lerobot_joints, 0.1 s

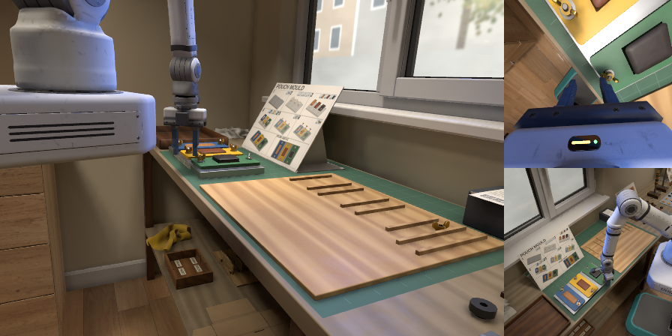R joints -33 46 124 0 9 -12, 405 222 66, 0 0 -100, 71 -71 0, 44. Torso joints 610. Base. Camera -95 -633 270, 64 73 -24, 76 -65 5
{"j1.pos": -32.8, "j2.pos": 46.4, "j3.pos": 124.5, "j4.pos": -0.3, "j5.pos": 9.5, "j6.pos": -11.8, "grip.pos": 40, "t1.pos": 609.6, "forward.pos": 0.0, "left.pos": 0.0, "turn_left.pos": 0.0}

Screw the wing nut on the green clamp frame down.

{"j1.pos": -32.7, "j2.pos": 47.3, "j3.pos": 120.9, "j4.pos": 1.1, "j5.pos": 11.8, "j6.pos": -13.4, "grip.pos": 40, "t1.pos": 609.6, "forward.pos": 0.0, "left.pos": 0.0, "turn_left.pos": 0.0}
